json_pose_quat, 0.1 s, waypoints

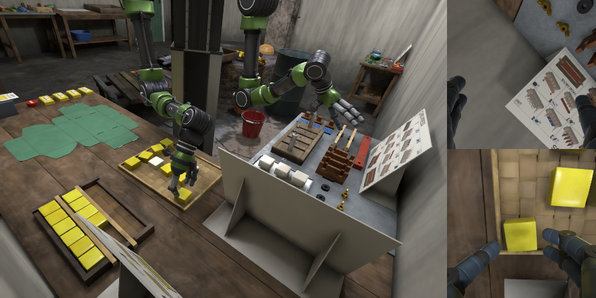R 531 -18 69, 0 0 -100, -84 54 0, 50, tips 0 -34 146, 12 33 147, -12 33 147. L 416 548 287, 61 56 -56, -77 25 -59, 126, tips 0 75 145, 12 -74 147, -12 -74 147. Base. Camera 1061 21 622, -80 12 -58, 7 99 11
{"right": {"position": [0.531, -0.018, 0.069], "rotation": [0.000, 0.481, -0.876, -0.002], "gripper": 0.050, "thumb": [0.000, -0.034, 0.146], "index": [0.012, 0.033, 0.147], "middle": [-0.012, 0.033, 0.147]}, "left": {"position": [0.416, 0.548, 0.287], "rotation": [0.468, -0.612, 0.637, -0.011], "gripper": 0.126, "thumb": [0.000, 0.075, 0.145], "index": [0.012, -0.074, 0.147], "middle": [-0.012, -0.074, 0.147]}, "base": [0.000, 0.000, 0.000]}

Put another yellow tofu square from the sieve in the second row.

{"right": {"position": [0.530, -0.018, 0.047], "rotation": [0.002, 0.476, -0.879, -0.001], "thumb": [0.000, -0.035, 0.146]}, "left": {"position": [0.415, 0.548, 0.287], "rotation": [0.466, -0.613, 0.638, -0.011]}}
